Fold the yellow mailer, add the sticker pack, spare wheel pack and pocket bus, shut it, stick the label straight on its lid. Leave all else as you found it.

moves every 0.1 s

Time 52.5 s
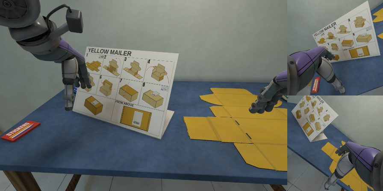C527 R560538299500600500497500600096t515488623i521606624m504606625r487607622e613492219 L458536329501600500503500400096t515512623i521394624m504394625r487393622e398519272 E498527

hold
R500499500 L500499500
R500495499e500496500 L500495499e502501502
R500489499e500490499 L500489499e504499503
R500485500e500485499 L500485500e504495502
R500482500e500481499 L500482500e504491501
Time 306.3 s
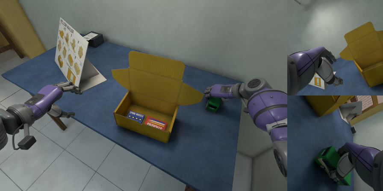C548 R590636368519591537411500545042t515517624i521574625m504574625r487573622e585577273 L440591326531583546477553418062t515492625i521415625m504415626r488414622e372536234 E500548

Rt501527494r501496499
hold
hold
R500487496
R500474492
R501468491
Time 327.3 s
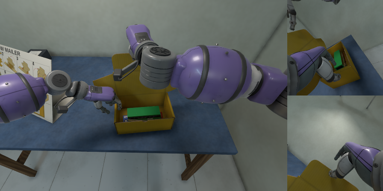C548 R489559360484571568483430569026t515519625i515575626m507544574r490540566e576549296 L468615336521598505405522479019t515477624i515429625m506457574r490459566e393553274 E500548

R498524504501500501500 L506521503500509501500
R500523500 L503525501
R500517499 L501522500500501500500
R500508500 L499515500
L500509500e502500501
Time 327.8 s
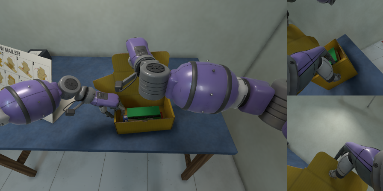C548 R488569361483571569483429569026t515519625i515575626m507544574r490540566e575555294 L470625337521598502403521487019t515477624i515429625m506457574r490459566e399560277 E500548

L499511500
L498511499
Lm499499504
hold
L497509499
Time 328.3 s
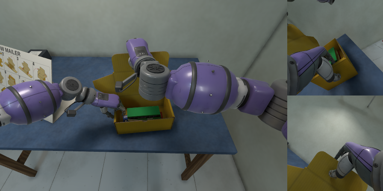C548 R488569362483571569483429569026t515519625i515575626m507544574r490540566e575555294 L470626337521598504403522487020t515477624i515429625m506455569r490459566e399559278 E500548

Lm500500506
Lm500501506
Lm500501507
R500499502
Lm500501508
R500500502 Lm500501508
Lm500501509
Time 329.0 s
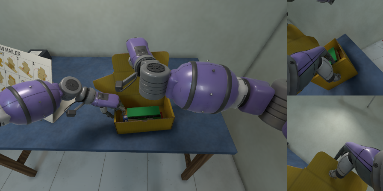C548 R488569362483571569483429569026t515519625i515575626m507544574r490540566e575555294 L470626337521598504403522487020t515477624i515429625m506456571r490459566e399559278 E500548

Lm500501509
Lm500500510
Rt500504500i500495500 Lt500496500i500502500m500500506
Rt500505500i500494500 Lt500495500i500503500m500499503
Rt500505500i500494500 Li500503500
Rt500505500i500493500 Lt500496500i500503500m499500503
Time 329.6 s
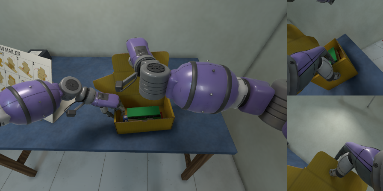C548 R488569362483571569483429569019t515523625i515570626m507544574r490540566e575555294 L470626337521598504403522487014t515473624i516432625m507456570r490459566e399559278 E500548

Rt500505500i500493500 Lt500496500i500503500
Rt500505500i500493500 Lt500501500i500503500
Rt500505500i501493500 Li500503500
Rt500505500i501493500 Li500503500
Rt500505500i501493500 Li500504500
